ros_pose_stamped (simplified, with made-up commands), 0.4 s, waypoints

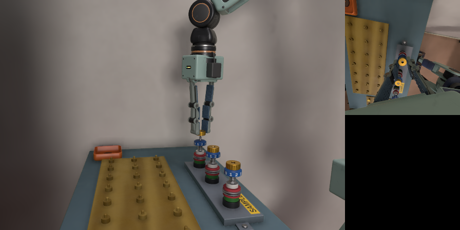R 359 -274 982, 0 0 -100, -91 -42 0, 26. Base. Camera 568 377 1125, -19 -97 -17, -98 20 1
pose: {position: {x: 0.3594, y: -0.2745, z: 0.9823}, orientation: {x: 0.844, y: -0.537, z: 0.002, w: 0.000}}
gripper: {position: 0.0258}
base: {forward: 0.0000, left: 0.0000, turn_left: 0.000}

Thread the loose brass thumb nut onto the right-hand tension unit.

pose: {position: {x: 0.3592, y: -0.2744, z: 0.9802}, orientation: {x: 0.845, y: -0.535, z: 0.003, w: 0.000}}
gripper: {position: 0.0211}
base: {forward: -0.0002, left: 0.0000, turn_left: 0.000}
